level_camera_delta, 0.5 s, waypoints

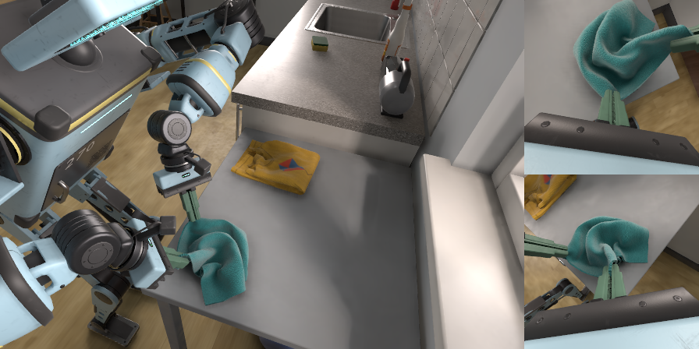R -116 560 355, 48 79 38, 54 8 -84, 3. L -112 581 489, 23 92 -33, -81 0 -58, 2. Base. Camera 1437, 5 67 74, 100 -8 0

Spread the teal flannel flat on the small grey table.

R520450500512509506498 L520440510496504497498
